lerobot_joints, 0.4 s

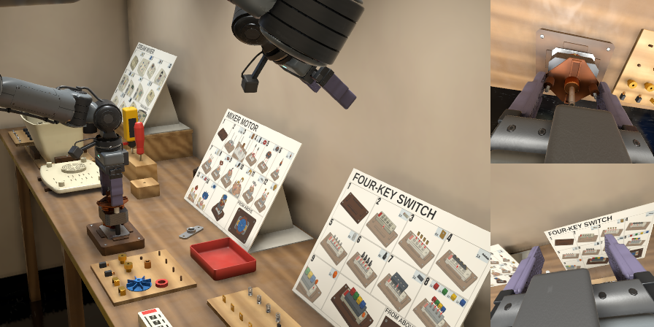R joints 28 62 -46 132 -55 -71 136, 471 -280 477, 74 -16 -65, -28 -95 -9, 94. L joints -5 9 12 77 -34 -71 6, 369 349 125, 1 -1 -100, -25 -97 0, 78. Torso joints 755. Base. Camera -417 -1061 720, 63 72 -31, 75 -66 0
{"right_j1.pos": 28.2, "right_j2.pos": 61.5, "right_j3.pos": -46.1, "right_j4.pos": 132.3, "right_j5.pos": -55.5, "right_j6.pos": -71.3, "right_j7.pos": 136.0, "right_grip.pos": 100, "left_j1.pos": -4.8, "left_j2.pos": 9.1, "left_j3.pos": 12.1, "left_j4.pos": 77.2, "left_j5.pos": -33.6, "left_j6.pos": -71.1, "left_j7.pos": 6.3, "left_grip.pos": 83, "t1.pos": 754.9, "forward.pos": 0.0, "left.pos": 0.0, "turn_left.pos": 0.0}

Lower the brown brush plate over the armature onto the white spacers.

{"right_j1.pos": 28.1, "right_j2.pos": 61.5, "right_j3.pos": -46.1, "right_j4.pos": 132.3, "right_j5.pos": -55.6, "right_j6.pos": -71.3, "right_j7.pos": 136.1, "right_grip.pos": 100, "left_j1.pos": -4.8, "left_j2.pos": 9.2, "left_j3.pos": 11.9, "left_j4.pos": 77.2, "left_j5.pos": -33.4, "left_j6.pos": -71.0, "left_j7.pos": 6.3, "left_grip.pos": 99, "t1.pos": 754.8, "forward.pos": 0.0, "left.pos": 0.0, "turn_left.pos": 0.0}
